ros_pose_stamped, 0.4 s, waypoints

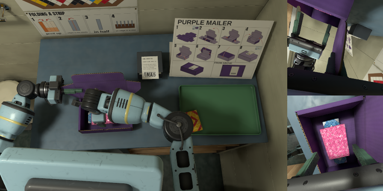R 512 38 910, 1 0 -100, 100 4 1, 91. L 607 125 975, 0 -100 -9, 99 1 -13, 3. Base. Camera 257 -141 1945, 30 0 -95, -4 -100 -1
right_pose: {position: {x: 0.5117, y: 0.0375, z: 0.9104}, orientation: {x: 0.694, y: 0.720, z: 0.004, w: 0.004}}
right_gripper: {position: 0.0913}
left_pose: {position: {x: 0.6071, y: 0.1248, z: 0.9746}, orientation: {x: 0.486, y: 0.555, z: -0.508, w: 0.445}}
left_gripper: {position: 0.0027}
base: {forward: 0.0000, left: 0.0000, turn_left: 0.000}

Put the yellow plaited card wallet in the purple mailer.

right_pose: {position: {x: 0.5031, y: -0.0561, z: 0.9451}, orientation: {x: 0.694, y: 0.720, z: 0.003, w: 0.003}}
left_pose: {position: {x: 0.6069, y: 0.1248, z: 0.9728}, orientation: {x: 0.486, y: 0.556, z: -0.507, w: 0.445}}
left_gripper: {position: 0.0046}
base: {forward: -0.0002, left: 0.0002, turn_left: 0.000}
